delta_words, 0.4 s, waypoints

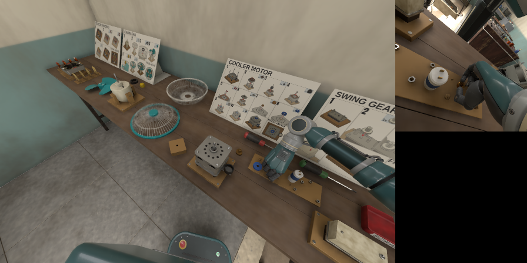R 307 551 235, -1 100 0, -66 -1 -75, 6, tips 18 31 106, 18 61 108, 6 43 70, -10 40 62, -21 39 56. Base. Camera 560, 0 76 65, 100 0 0

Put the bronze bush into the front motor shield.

R up 11 close 6t500503498i501494498m500500496r500500496l500500497 B500500500
